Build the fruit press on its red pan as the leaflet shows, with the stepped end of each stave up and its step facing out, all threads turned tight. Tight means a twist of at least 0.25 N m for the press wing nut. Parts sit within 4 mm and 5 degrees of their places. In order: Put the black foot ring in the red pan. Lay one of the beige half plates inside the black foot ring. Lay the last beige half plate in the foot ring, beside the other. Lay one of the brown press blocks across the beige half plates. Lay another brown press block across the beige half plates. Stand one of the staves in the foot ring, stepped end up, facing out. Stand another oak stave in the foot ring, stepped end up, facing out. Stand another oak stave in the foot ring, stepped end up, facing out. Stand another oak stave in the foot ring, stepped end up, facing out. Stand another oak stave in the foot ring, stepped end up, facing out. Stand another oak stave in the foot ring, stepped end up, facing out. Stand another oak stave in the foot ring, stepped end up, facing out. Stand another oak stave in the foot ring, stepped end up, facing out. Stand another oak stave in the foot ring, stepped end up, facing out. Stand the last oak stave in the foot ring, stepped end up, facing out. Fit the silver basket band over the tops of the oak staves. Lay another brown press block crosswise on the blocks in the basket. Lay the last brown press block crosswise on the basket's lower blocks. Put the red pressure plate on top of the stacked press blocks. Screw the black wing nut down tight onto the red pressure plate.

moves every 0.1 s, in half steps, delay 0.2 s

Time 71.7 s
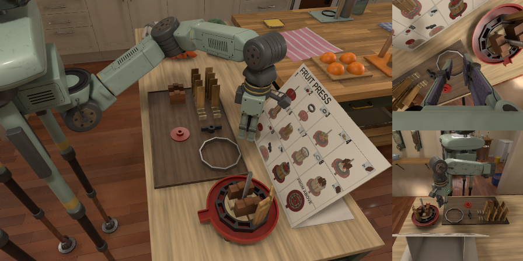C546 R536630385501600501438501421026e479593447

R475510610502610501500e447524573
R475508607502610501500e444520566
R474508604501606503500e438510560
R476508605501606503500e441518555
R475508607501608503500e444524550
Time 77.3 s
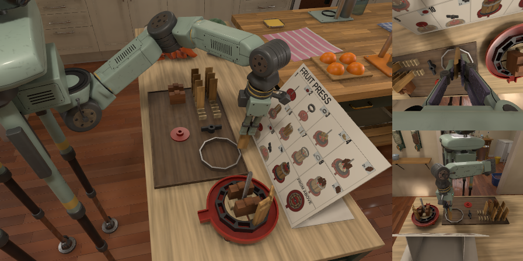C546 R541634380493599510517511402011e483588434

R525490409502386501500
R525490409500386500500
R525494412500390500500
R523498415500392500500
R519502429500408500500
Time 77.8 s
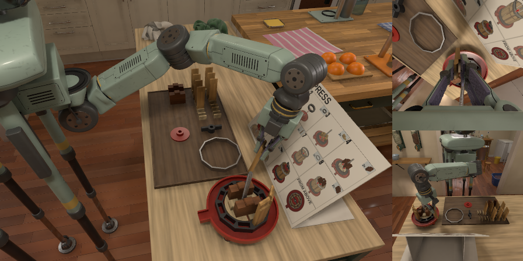C546 R548632355485599499595514472011e490588413

R515504446499430497500
R509502470499460497500
R504500490500484500500
hold
hold
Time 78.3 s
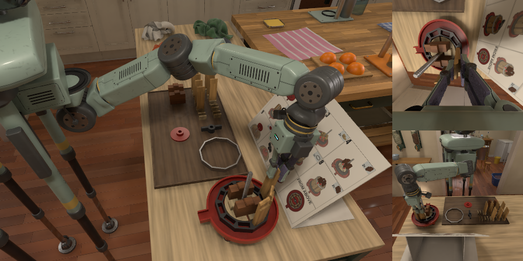C546 R552632343488599492596514523011e491588404

hold
hold
R499508497
R500514496
R499514497
R500510500
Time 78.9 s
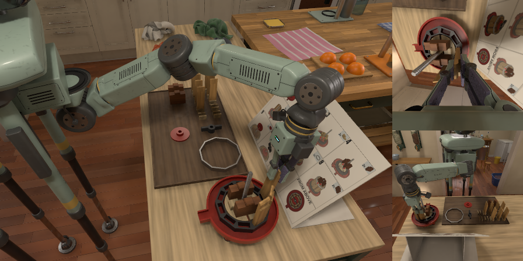C546 R552634342488599492596514524011e491589404

R501506503
R502506504
R502506504501500498500
R499506502503500495500
R494506498505500492500
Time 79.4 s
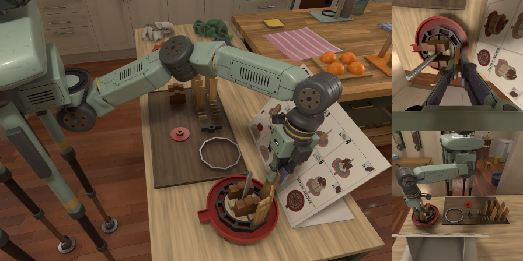C546 R552636343488599492596514524011e491589405

R492508495508500488500
R490510494509500489500
R488512492508500491500e497498508
R492514495505500492500e504508509
R495514497503498495500e505510508
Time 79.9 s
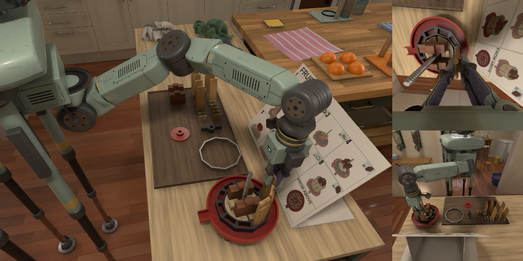C546 R549639341498600499597503524011e490587408

R497512498e504508505
R498510499
hold
hold
R500502500500500500512
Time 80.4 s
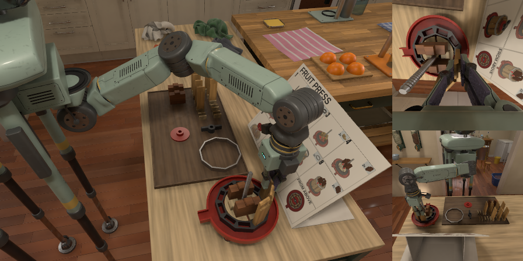C546 R549641341499600500597501525011e490588409

hold
R500502500
hold
hold
hold
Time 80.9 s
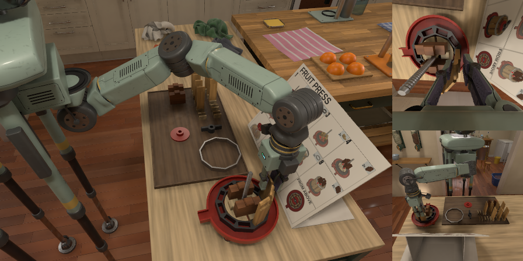C546 R549641341499600500597501526023e490588409

R500486500
R500464500
R499448502500502500500
R498448503500506500500
R495458518500524500500e497496508
R489470540500550500500e502510537
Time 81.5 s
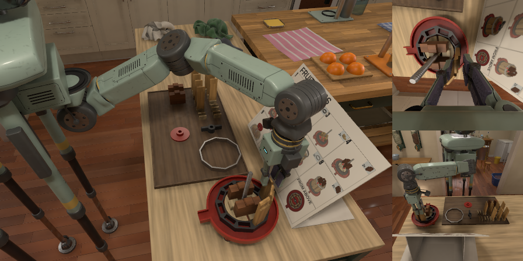C546 R549632341499600500597501524023e489585407

R483484565502574501500
R476492579502594501500
R471500583500602500500
R467504586499610502500
R466506583501608503500
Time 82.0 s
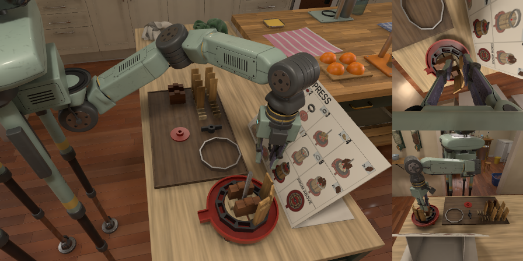C546 R544628355500600501594501465023e486587424

R465508582502608501500
R464508583502608501500
R464508583501606503500e475542577
R466508583501606503500
R468508584501608503500e458524570
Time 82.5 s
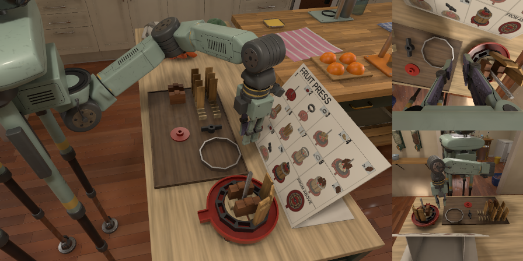C546 R535629377501600501523501403023e479594446

R466506583501608503503e448510567
R465504582501608503500e441500562
R465506585502610501500e438502560
R465506585502610501500e436502556
R465508585501610503500e432498551
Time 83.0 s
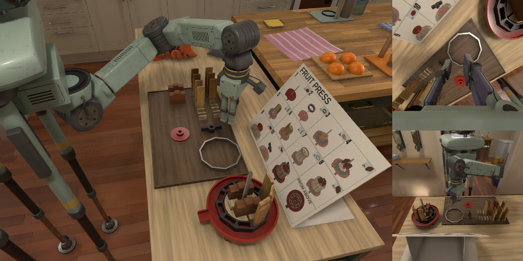C546 R526631399501600500433500426026e466598464

R466506583501608503500e432500547
R466506583501608503500e433504542
R466506583501608503500e431502537
R465506585501610503500e426496534
R465506585502610501500e433506531
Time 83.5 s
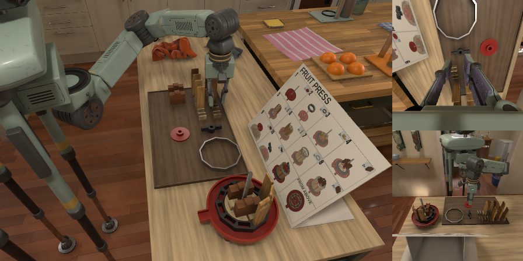C546 R516633423500600500403500525026e448599476

R465506582500608500500e432508528
R466506580499606502500e431502523
R470504573502594501500e443500516
R478504553502570501500e455492507
R487502532502544501500e468486501
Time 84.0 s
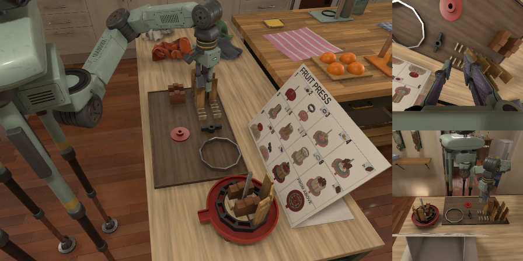C546 R507634445500600500463500593026e430600483

R495500516502520501500e484488499
R500500504500506500500e496496500
hold
hold
R501516498
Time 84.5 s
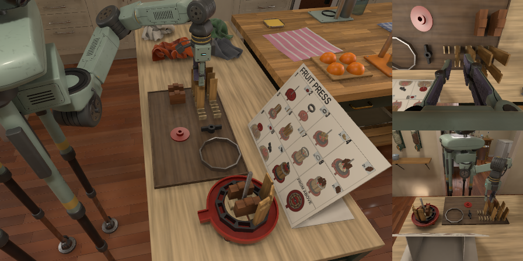C546 R505635449500600500483500599026e425598483

R503536499
R503546499
R500546500
R500542500
R500538500
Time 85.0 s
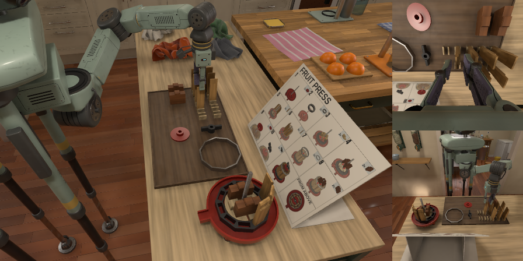C546 R506642449500600500483500598026e425602485

R500522500
hold
R500500500
R500500500500500500474
hold
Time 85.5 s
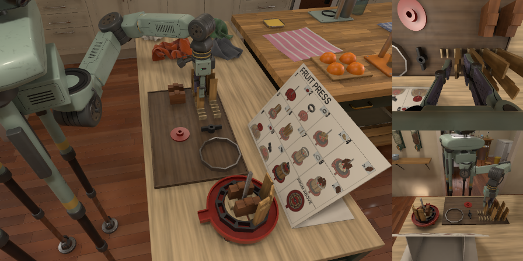C546 R506648449500600500483500598026e425605485

hold
hold
hold
hold
hold
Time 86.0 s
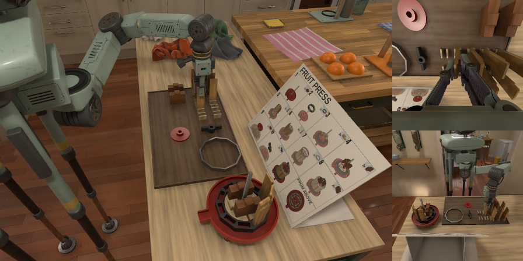C546 R506648449500600500483500598011e425605485

hold
hold
hold
R500480500
R501462498
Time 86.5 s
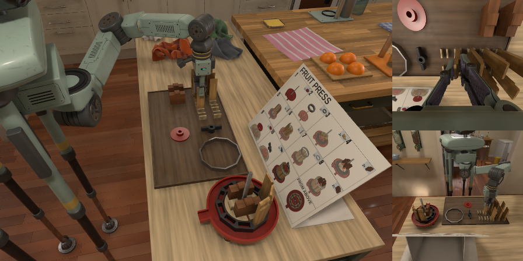C546 R506648449500600500483500598011e425605485

R504460486500502500500
R512470470500508500500
R525478438500516500500
R539484409500524500500
R548486388498530499500
